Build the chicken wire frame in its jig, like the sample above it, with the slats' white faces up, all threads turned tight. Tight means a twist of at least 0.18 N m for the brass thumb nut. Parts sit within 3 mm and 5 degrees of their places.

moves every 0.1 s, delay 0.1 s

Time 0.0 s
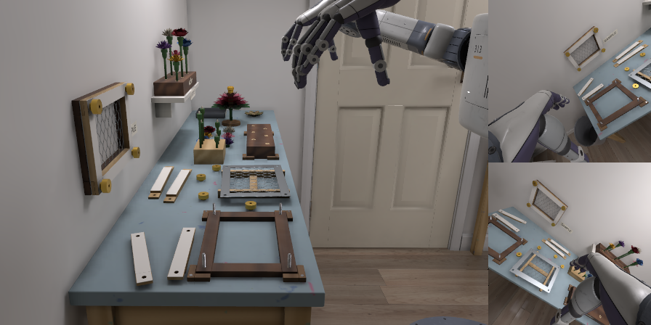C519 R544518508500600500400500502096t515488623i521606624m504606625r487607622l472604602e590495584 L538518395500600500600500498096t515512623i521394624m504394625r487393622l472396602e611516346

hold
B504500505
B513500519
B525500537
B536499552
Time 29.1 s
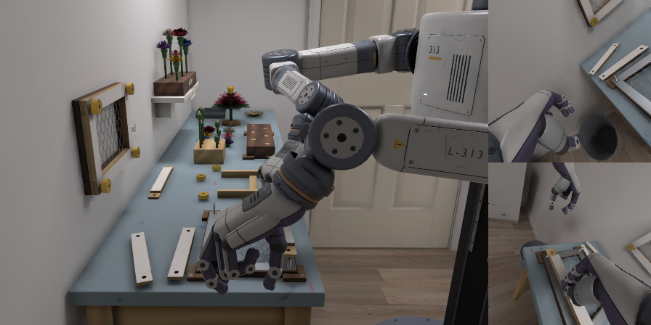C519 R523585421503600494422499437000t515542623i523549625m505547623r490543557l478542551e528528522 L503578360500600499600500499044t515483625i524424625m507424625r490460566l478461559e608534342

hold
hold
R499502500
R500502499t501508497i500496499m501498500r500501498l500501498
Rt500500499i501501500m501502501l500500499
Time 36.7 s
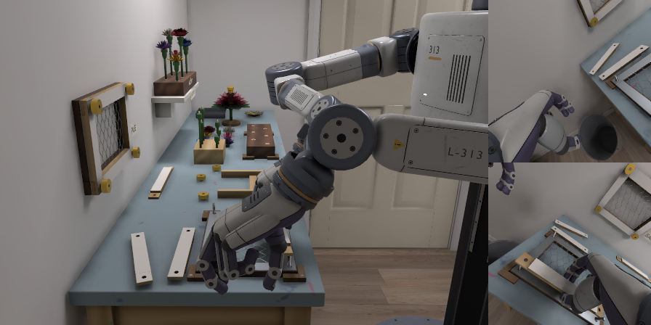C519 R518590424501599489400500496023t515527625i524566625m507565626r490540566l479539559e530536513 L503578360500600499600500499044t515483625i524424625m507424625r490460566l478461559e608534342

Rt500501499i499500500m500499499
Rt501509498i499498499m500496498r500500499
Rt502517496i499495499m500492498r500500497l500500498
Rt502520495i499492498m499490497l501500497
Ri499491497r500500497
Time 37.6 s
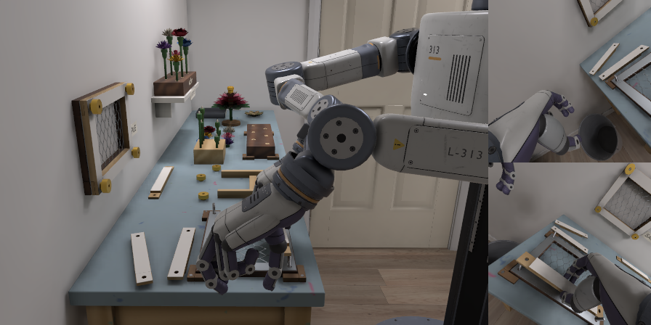C519 R518590424501599489400500496021t515529624i523565625m506564626r490540560l479540555e530536513 L503578360500600499600500499044t515483625i524424625m507424625r490460566l478461559e608534342

hold
R500499500
R500497500502500500500r499501498l500501499
R500495500504500501500
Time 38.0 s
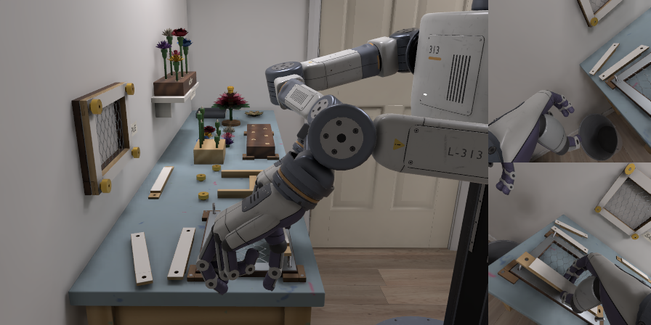C519 R518590424501599489400500496021t515529624i523565625m506564626r490541558l479540553e530535512 L503578360500600499600500499044t515483625i524424625m507424625r490460566l478461559e608534342

R501493499506500501500
R501492499506500501500r500501499l500501499
R500492498506500501500
R501495499505501501500
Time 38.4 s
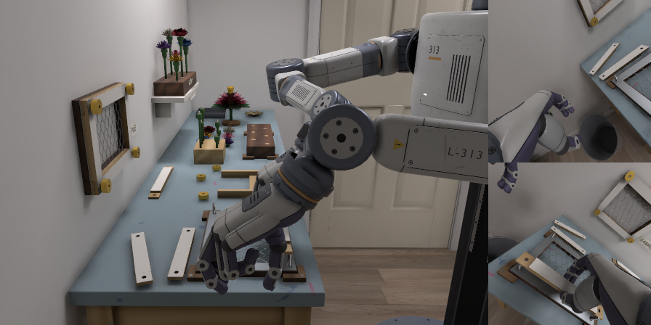C519 R519587424499600497400499496021t515529624i523565625m506564626r490542556l478541551e530532508 L503578360500600499600500499044t515483625i524424625m507424625r490460566l478461559e608534342

R505498498502502501500
R507500498500503500500
R508501498500504500500
R507501498500503500500
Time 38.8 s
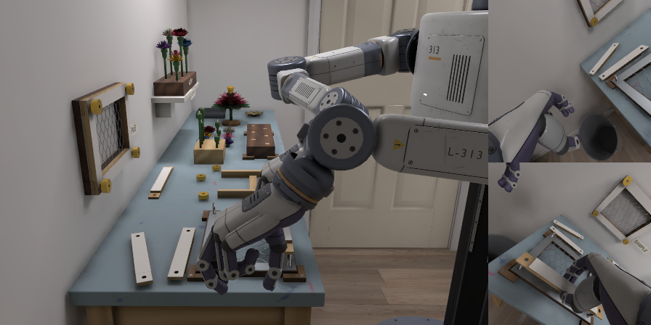C519 R521586423499600500400499499021t515529624i523565625m506564626r490542556l478542551e531532505 L503578360500600499600500499044t515483625i524424625m507424625r490460566l478461559e608534342

hold
hold
hold
R501500500
R503501500500499501500
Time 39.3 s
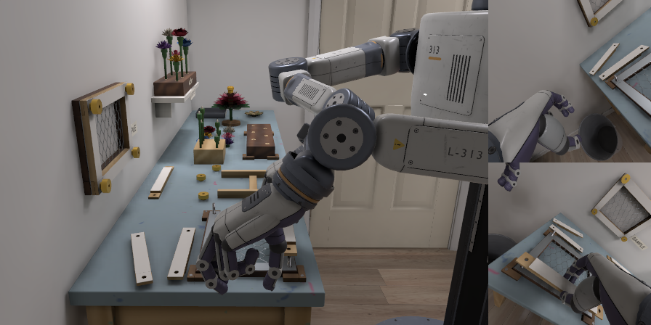C519 R522586423498600500400498501021t515529624i523565625m506564626r490542556l478542551e532532504 L503578360500600499600500499044t515483625i524424625m507424625r490460566l478461559e608534342

R504502499500498502500
hold
R500502500
R500504500
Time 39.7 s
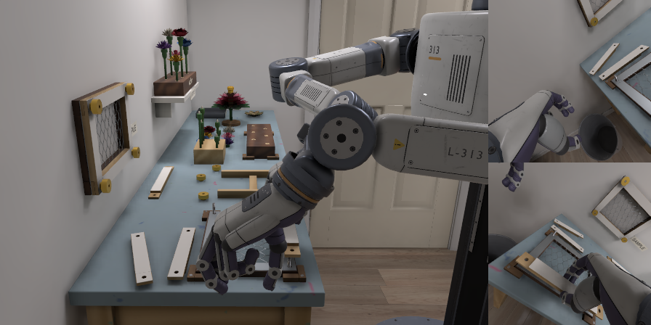C519 R523587422497600500400497500021t515529624i523565625m506564626r490542556l478542551e532532504 L503578360500600499600500499044t515483625i524424625m507424625r490460566l478461559e608534342

R500505500
R500507500
R500509500
R499500500
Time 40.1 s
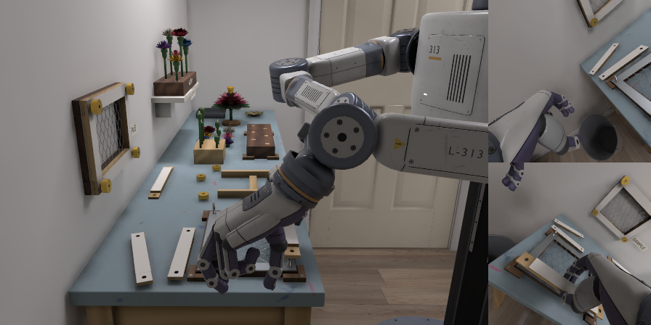C519 R523588422496600500400496500020t515528624i523564625m506564625r490542556l478542551e532533504 L503577360500600499600500499044t515483625i524424625m507424625r490460566l478461559e608534342

hold
hold
hold
hold
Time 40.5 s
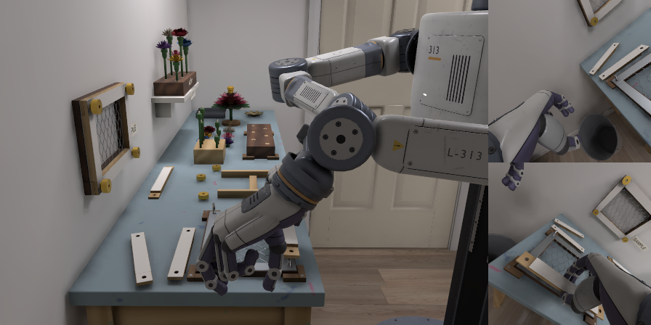C519 R523587422497600500400497500021t515528624i523565625m506564625r490542556l478542551e532532504 L503578360500600500600500499044t515483625i524424625m507424625r490460566l478461559e608534342

hold
hold
R499501501
R498501502
R498502502
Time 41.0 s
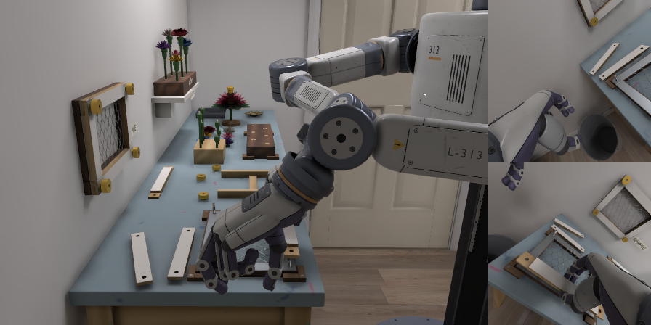C519 R522588423497600500400497500021t515528624i523565625m506564625r490542556l478542551e532532504 L503578360500600499600500499044t515483625i524424625m507424625r490460566l478461559e608534342

R498501501
hold
R499500500
R499501501
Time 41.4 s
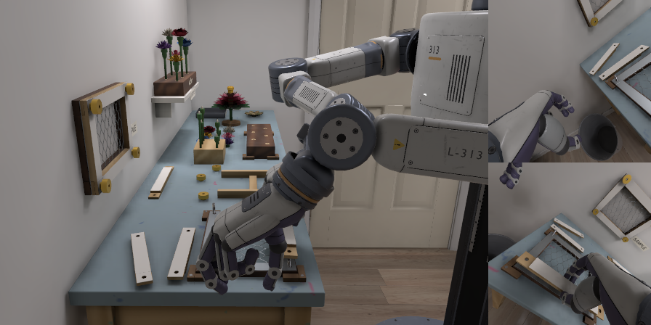C519 R522588423497600500400497500021t515528624i523565625m506564625r490542556l478542551e531532505 L503578360500600500600500499044t515483625i524424625m507424625r490460566l478461559e608534342

R499502501
hold
R500502500
hold
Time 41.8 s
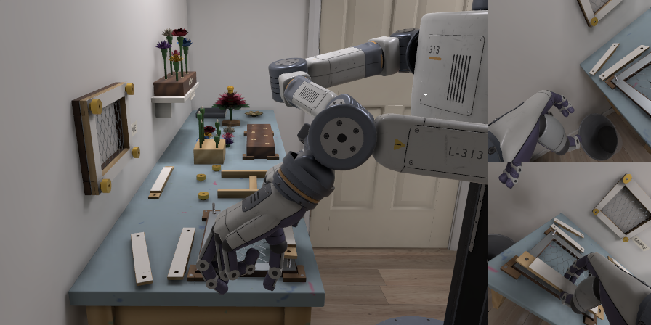C519 R522588423497600500400497500021t515528624i523565625m506564625r490542556l478542551e531533505 L503578360500600500600500499044t515483625i524424625m507424625r490460566l478461559e608534342

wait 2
R501500500
R501501500
R502503500
R501504500
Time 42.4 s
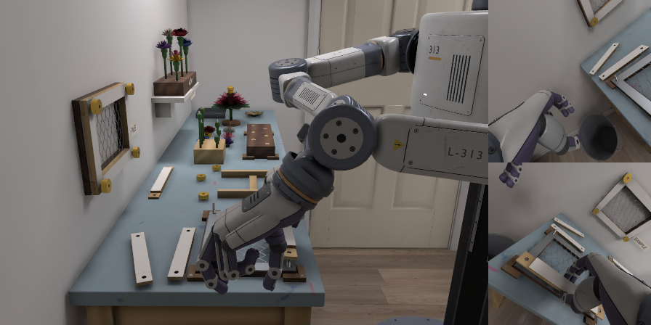C519 R522589423497600500400497500021t515528624i523565625m506564625r490542556l478542551e532533505 L503578360500600499600500499044t515483625i524424625m507424625r490460566l478461559e608534342

R501505500
R502506500
R502506500
R501506500
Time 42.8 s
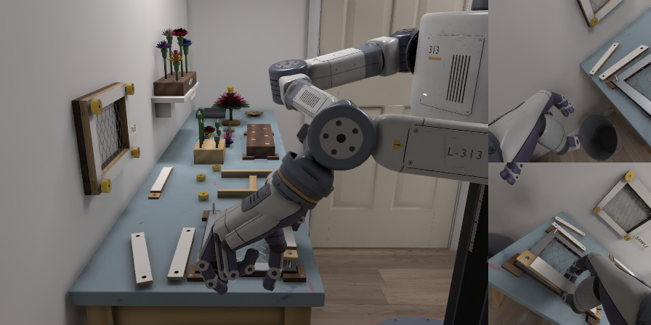C519 R522591423497600500400497500021t515529624i523565625m506564625r490542556l478542551e532534504 L503578360500600499600500499044t515483625i524424625m507424625r490460566l478461559e608534342

R500506500
R500505500
R500503500
hold
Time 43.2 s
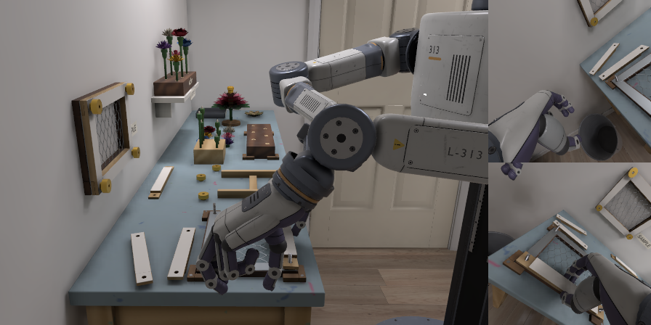C519 R522593423497600500400497500021t515529624i523565625m506564625r490542556l478542551e532535504 L503578360500600499600500499044t515483625i524424625m507424625r490460566l478461559e608534342

hold
Rt500510498i500495499m499494498
R500500499t500501500i500499500m500499500
Rt500498500i500502500m500502500
R500499499t500496500i500504500m500504500
R500497500t500493500i500508500m500509500r500499502l500499501
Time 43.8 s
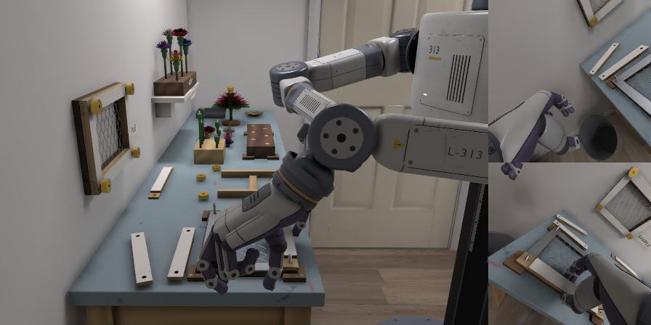C519 R522593423497600500400497500025t514527624i523567626m506566626r490542556l478542551e532535504 L503578360500600499600500499044t515483625i524424625m507424625r490460566l478461559e608534342

R500496500m500507500r500499504
Ri500504500l501498505
Rr500499506l501499504
Rt501500500
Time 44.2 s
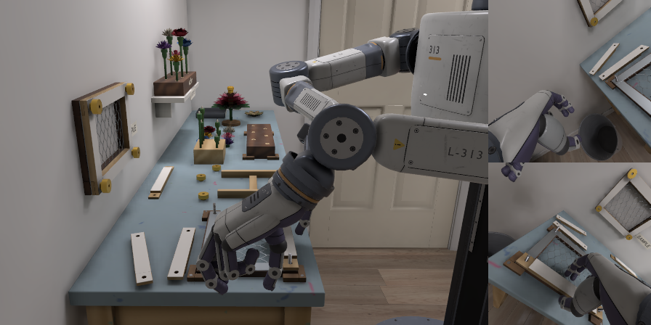C519 R522592423497600500400497500038t514520624i524574626m506574626r490541560l478540555e532535504 L503578360500600499600500499044t515483625i524424625m507424625r490460566l478461559e608534342

Rr500499505l500500502
Rt500495500i500505500m500505500r500500502
R500499500t500488500i500511500m500512500r500500502l500500502
R500498500
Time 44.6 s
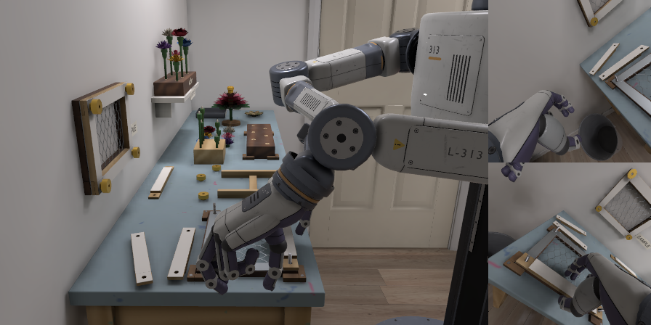C519 R522592423497600500400497500044t515518624i524577626m506577626r490540565l478539557e532534504 L503578360500600499600500499044t515483625i524424625m507424625r490460566l478461559e608534342

R500497500l500500502
R500496500
R500492500l501500501
R499487501
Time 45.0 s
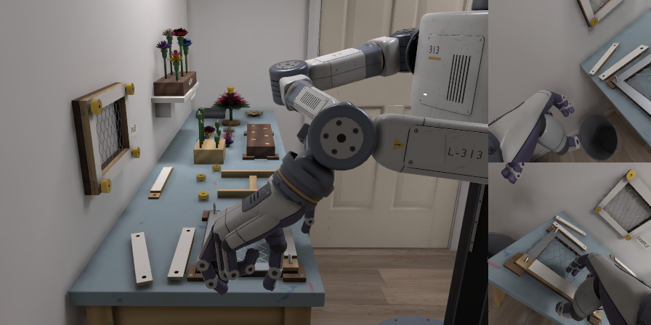C519 R522591423497600500400497500061t515509624i524585626m506586626r490540566l478539559e532533504 L503578360500600499600500499044t515483625i524424625m507424625r490460566l478461559e608534342

R496482504
R492481510
R482487520
R472494531500500499500
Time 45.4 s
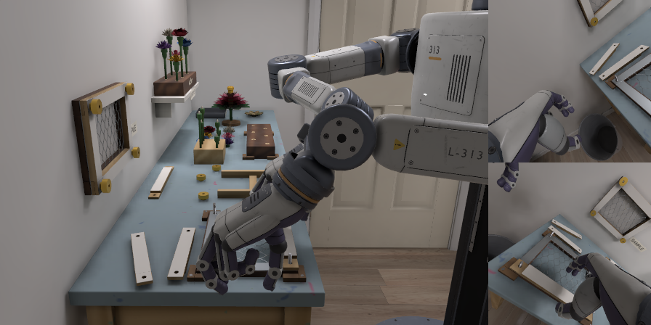C519 R520583426496600500400496500061t515508624i524585626m506586626r490540566l479539559e530529509 L503578360500600500600500499044t515483625i524424625m507424625r490460566l478461559e608534342

R465499540e493497546
R460500546e496499548
R459500547
R459500547500500499500
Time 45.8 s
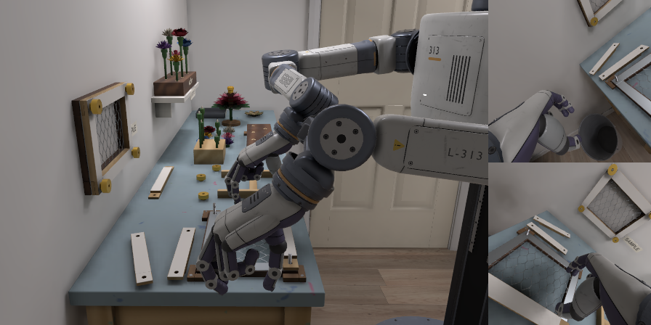C519 R504583443497600500400497500061t515508624i524585626m506586626r490540566l479539559e528528529 L503578360500600500600500499044t515483625i524424625m507424625r490460566l478461559e608533342

R460500547
R460500546
R459500546
R459500546
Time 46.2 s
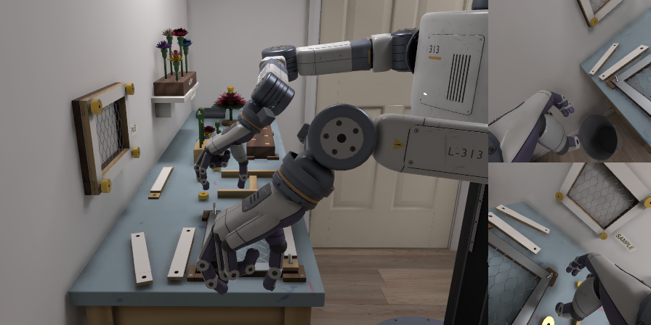C519 R487583463499600500400499499061t515508624i524585626m506586626r490540566l479539559e530525547 L503578360500600500600500499044t515483625i524424625m507424625r490460566l478461559e608534342

R460500546500500499500
R460500546
R459500546
R460500546
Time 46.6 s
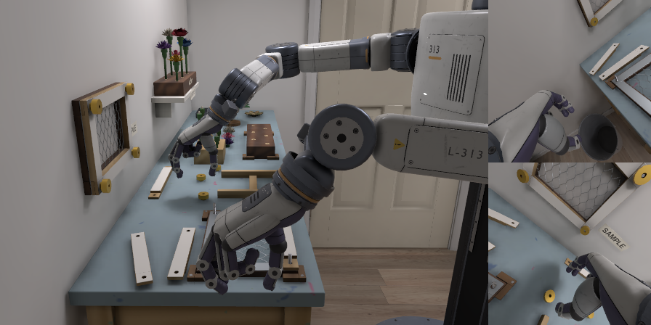C519 R469583483500600500400500499061t515508624i524585626m506586626r490540566l479539559e533524558 L503578360500600500600500499044t515483625i524424625m507424625r490460566l478461559e608534342

R462500544500501500500
R465503540
R473512531500500500500
R483520520
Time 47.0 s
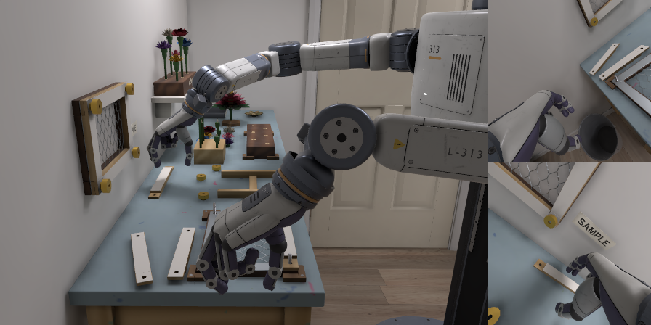C519 R453584501500600500400500500061t515508624i524585626m506586626r490540566l479539559e535525562 L503578360500600499600500499044t515483625i524424625m507424625r490460566l478461559e608534342

R492520509
R497516502
R500511500
R500505500
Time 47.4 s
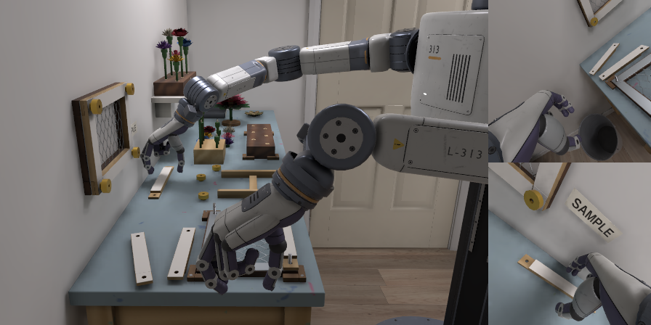C519 R450592505501600500400501500061t515508624i524585626m506586626r490540566l479539559e535528561 L503578360500600499600500499044t515483625i524424625m507424625r490460566l478461559e608534342

R500502500
hold
hold
hold
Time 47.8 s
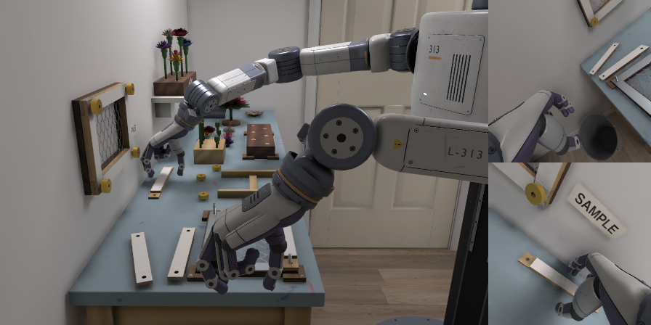C519 R450593505500600500400500500061t515508624i524585626m506586626r490540566l479539559e535528561 L503578360500600499600500499044t515483625i524424625m507424625r490460566l478461559e608534342

R501505500
R502509501
R502510501
R501507501
R504504500
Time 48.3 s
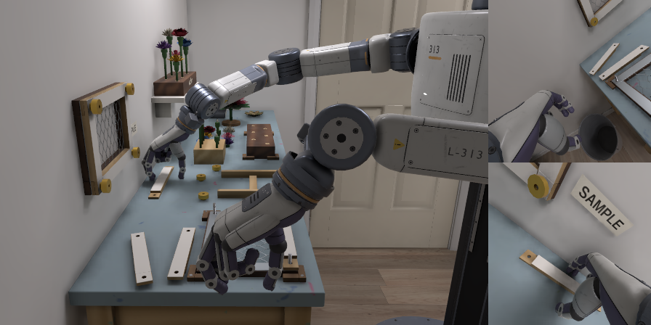C519 R451596505500600500400500500061t515508624i524585626m506586626r490540566l479539559e535530561 L503578360500600499600500499044t515483625i524424625m507424625r490460566l478461559e608534342

R508501500
R510500500
R510500500
R506500500
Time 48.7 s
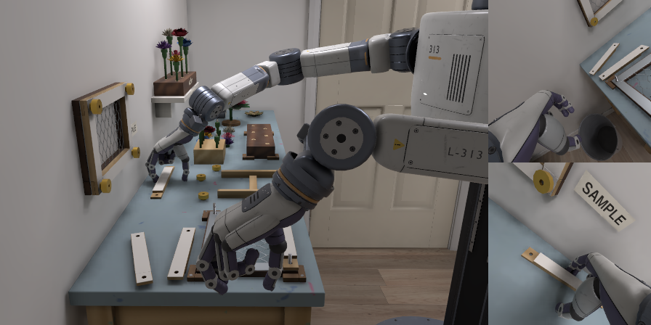C519 R454597505500600500400500500062t515508624i524585626m506586626r490540566l479539559e536530563 L503578360500600500600500499044t515483625i524424625m507424625r490460566l478461559e608534342

hold
R496500500
R492500500
R489500499
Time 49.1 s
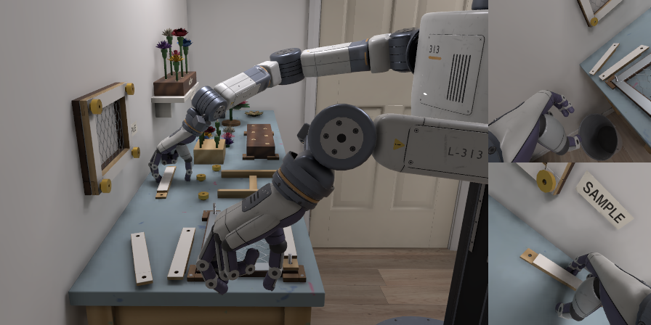C519 R454597505500600500400500500062t515508624i524585626m506586626r490540566l479539559e536530563 L503578360500600499600500499044t515483625i524424625m507424625r490460566l478461559e608534342

R490500499
R494500500
hold
hold
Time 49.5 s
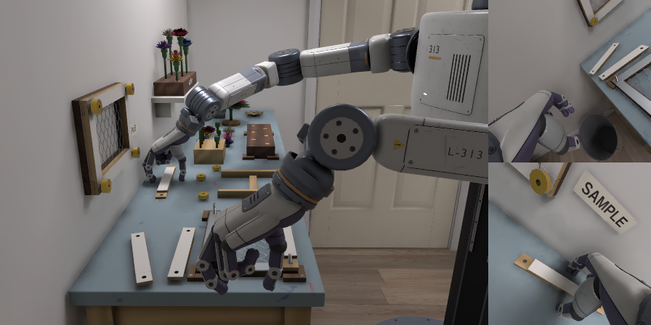C519 R451597505500600500400500500062t515508624i524585626m506586626r490540566l479539559e535530561 L503578360500600499600500499044t515483625i524424625m507424625r490460566l478461559e608534342

R500500500
Rt500506500i500497500m500495500
R500499500
Rt500505500i500496500m500495500
R500499500t500504500i500496500m500494500
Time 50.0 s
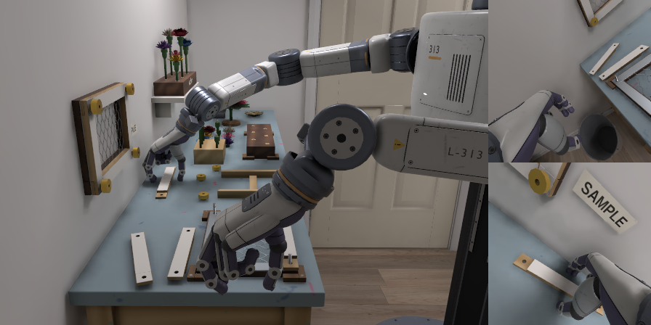C519 R451597505500600500400500500053t515513624i524582626m506581626r490540566l479539559e535530561 L503578360500600499600500499044t515483625i524424625m507424625r490460566l478461559e608534342

Rt500504500i500495500m500494500
Rt500504500i500495500m500494500
Rt500504500i500494500m500494500
R499500500t500504500i500494500m500494500
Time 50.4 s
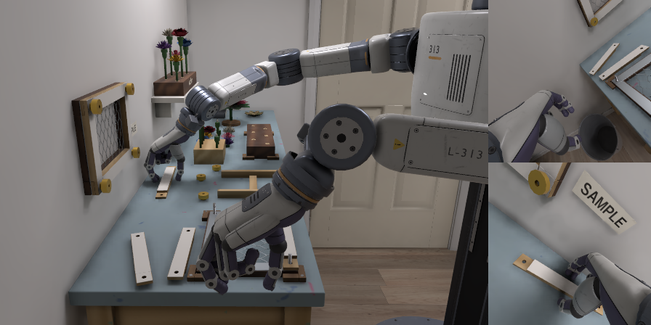C519 R451596505500600500400500500042t515518624i524576626m506574626r490540566l479539559e535530561 L503578360500600499600500499044t515483625i524424625m507424625r490460566l478461559e608534342

R499500500500499500500t500504500i500493500m500494500
R500500500500498500500t500504500i500493500m500494500
R500500501t500504500i500493499m500494499
R500500501500499500500t500504500i500493499m500494499
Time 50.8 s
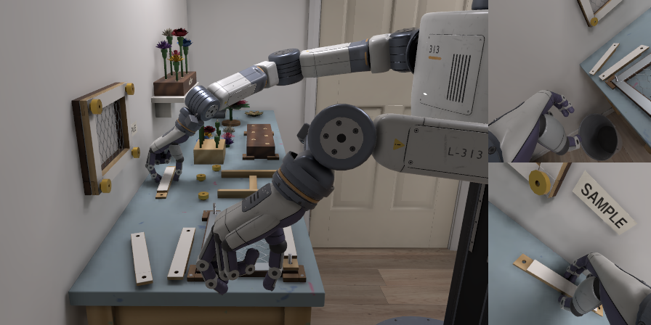C519 R451596505500600500400500498029t515522624i524567626m506566626r490540566l479539559e535530561 L503578360500600499600500499044t515483625i524424625m507424625r490460566l478461559e608534342

R499501500500498500500t500504500i500494500m500494500
Rt499500500m500500501
Rt500504499i500500499m500499499
R500501500500499500500t501512497i499497498m500496497r500500498l500500498
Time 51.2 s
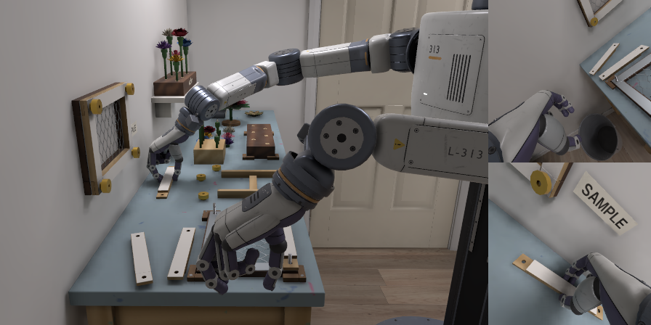C519 R450596505500600500400500496024t515523625i524562626m506563626r490540566l479539559e535530561 L503578360500600499600500499044t515483625i524424625m507424625r490460566l478461559e608534342

Rt502519495i499494497m500492496r500500497
R500500501t501519495i499492498m499491497r500500497l500500497
Ri499491498r500500497
Rr500500497l501501498
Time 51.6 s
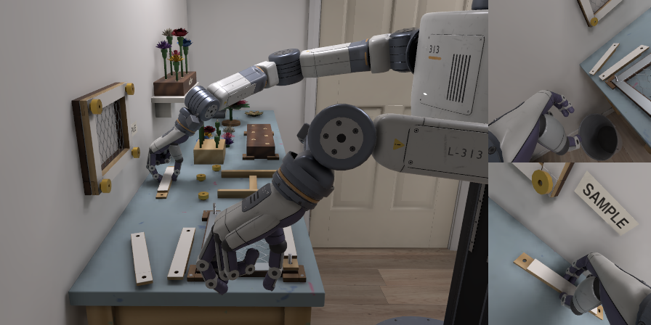C519 R450597505500600500400500495021t515526624i524563625m506562625r490540563l479540557e535530561 L503578360500600499600500499044t515483625i524424625m507424625r490460566l478461559e608534342

Rr500500497l501501498
Rr500500497l500501498
hold
R500498500r500501497l500500498
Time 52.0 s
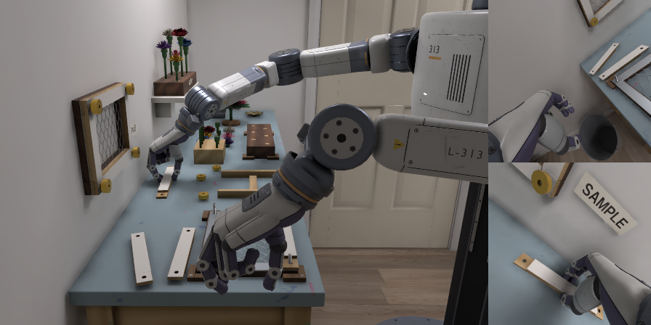C519 R450597505500600500400500495021t515526624i524562625m506562625r490540560l479541554e535530561 L503578360500600499600500499044t515483625i524424625m507424625r490460566l478461559e608534342

R500489500
R500478498l500501498
R503469491
R509468480r499501499l500501499
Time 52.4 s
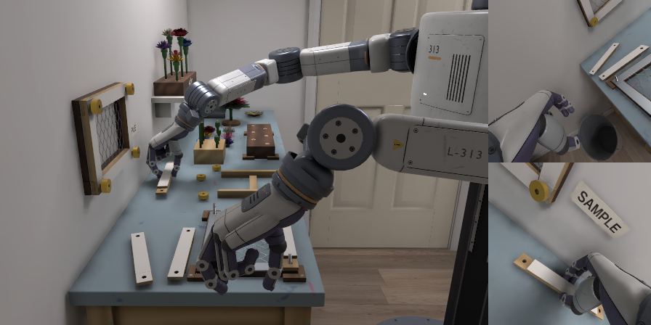C519 R450590505500600500400500496021t515526624i524562625m506562625r490541557l478541552e535527562 L503578360500600499600500499044t515483625i524424625m507424625r490460566l478461559e608534342

R516478464500501499500
R521492452
R523499445501501500500r500502499
R523500444
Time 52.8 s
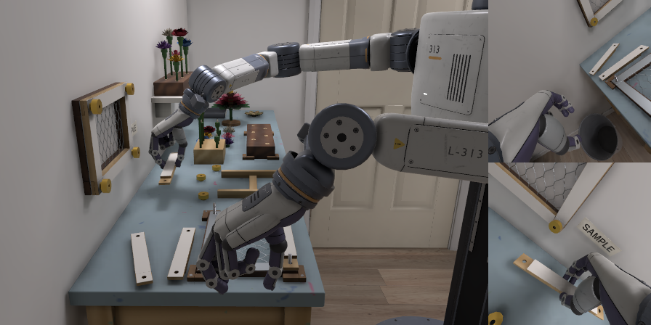C519 R458583489501600500400501497021t515526624i524562625m506562625r490542556l478542551e532524554 L503578360500600499600500499044t515483625i524424625m507424625r490460566l478461559e608534342

R523500446500501500500
R524500446
R524500446500501499500
R524500446500502500500
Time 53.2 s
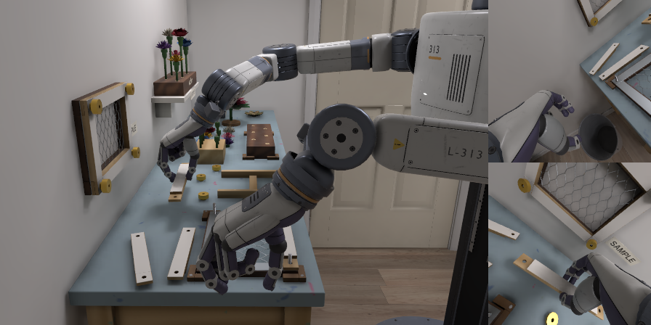C519 R468583465500600500400500498021t515526624i524562625m506562625r490543556l478542551e528525538 L503578360500600499600500499044t515483625i524424625m507424625r490460566l478461559e608534342

R524499445
R523499447500501500500
R522499449
R521500451500501500500
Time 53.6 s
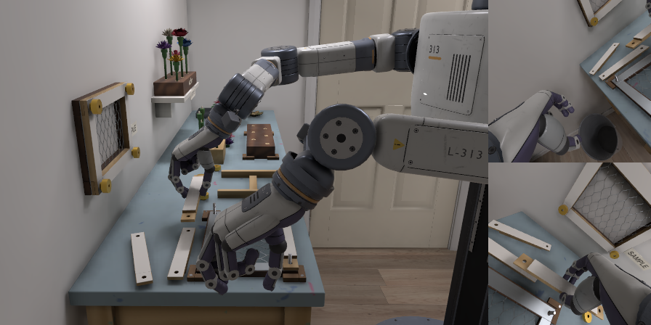C519 R477583445500600500400500500021t515526624i524562625m506562625r490543556l478542551e528525524 L503578360500600499600500499044t515483625i524424625m507424625r490460566l478461559e608534342

R519501458
R515502467500501500500
R509506479
R505509489
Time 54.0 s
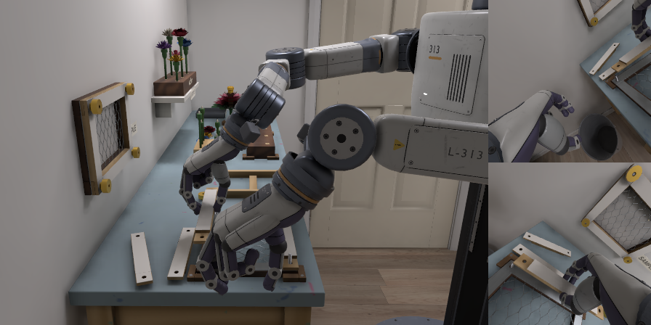C519 R485583425501600501400501501021t515526624i524562625m506562625r490543556l478542551e530526505 L503578360500600499600500499044t515483625i524424625m507424625r490460566l478461559e608534342

R502508496
R500505499
hold
hold
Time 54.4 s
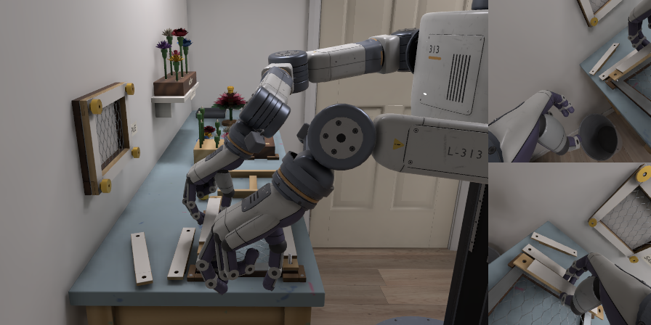C519 R486586423501600500400501501021t515526624i524562625m506562625r490543556l478542551e531528504 L503578360500600499600500499044t515483625i524424625m507424625r490460566l478461559e608534342

Ri498491496
hold
hold
hold
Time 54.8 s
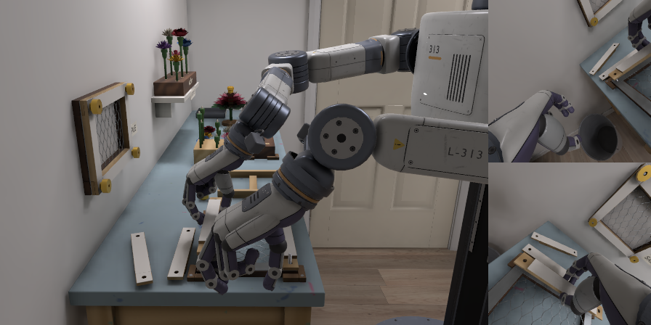C519 R486586423501600500400501501021t515526624i523562625m506562625r490543556l478542551e531528504 L503578360500600499600500499044t515483625i524424625m507424625r490460566l478461559e608534342

R500500500500500501500
R499501501499500502500
R498501501499500502500
R499502501
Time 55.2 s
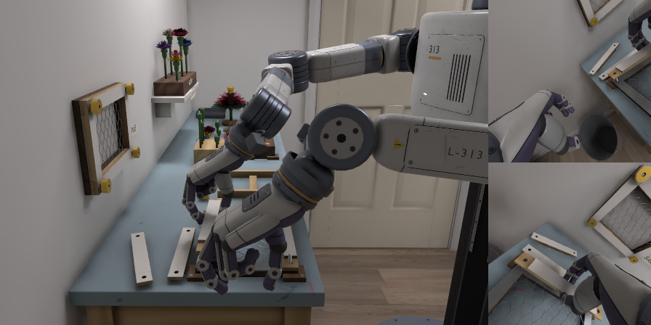C519 R486586424499600500400499501021t515526624i523562625m506562625r490543556l478542551e531528505 L503578360500600500600500499044t515483625i524424625m507424625r490460566l478461559e608534342

R500502500
R500504500
R500505500
R500505499
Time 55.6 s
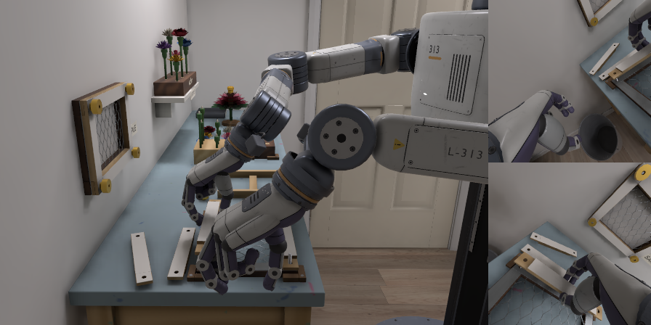C519 R486588424498600499400498501021t515526624i523562625m506562625r490543556l478542551e531529505 L503578360500600499600500499044t515483625i524424625m507424625r490460566l478461559e608534342

R500505500
R500506500
R499506500
R499506500
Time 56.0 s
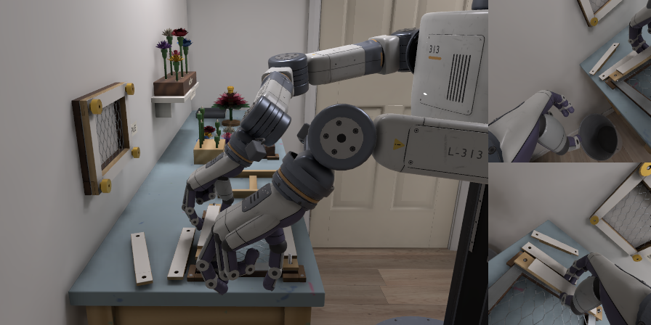C519 R485590424498600499400498501021t515526624i523562624m506562625r490543556l478542551e531530504 L503578360500600499600500499044t515483625i524424625m507424625r490460566l478461559e608534342

R499506500
R500506500
R500506500
R500505500
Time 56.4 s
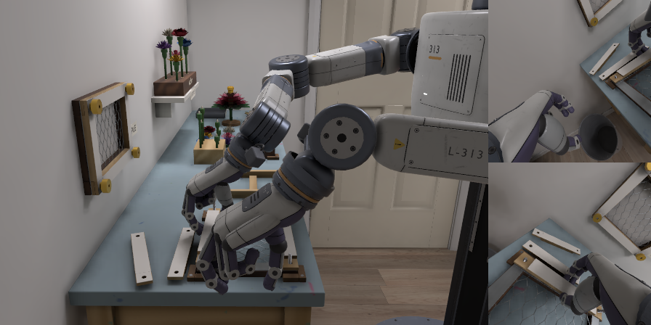C519 R485592424498600499400498501021t515526624i523562624m506562625r490543556l478542551e531531504 L503578360500600499600500499044t515483625i524424625m507424625r490460566l478461559e608534342

hold
hold
Rt501510498i500495499m500496498
R500500500t500501500i500499500m500499500
